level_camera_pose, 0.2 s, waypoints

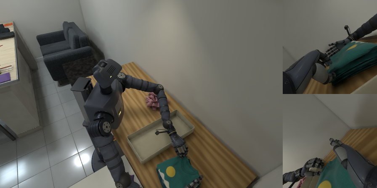R 259 994 328, -2 -4 100, 100 -7 1, 28, tips 56 104 75, 27 144 97, 5 150 107, -18 145 97, -40 123 85. L 258 1019 458, 25 77 -59, -30 64 71, 31, tips 15 -23 124, 20 -70 125, 4 -69 125, -12 -67 122, -28 -71 109. Base. Camera 1896, 0 69 72, 100 0 0
R565748332498496600600493501028t500500500i500500500m500500500r500500500l500500500 L564755364525577441470564571031t500500500i500500500m500500500r500500500l500500500 B500500500

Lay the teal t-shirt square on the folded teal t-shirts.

Rt501499501i500499500m500503496 L564755364526576441470565570030t500500501i500501500m500500501r500498500 B501500500
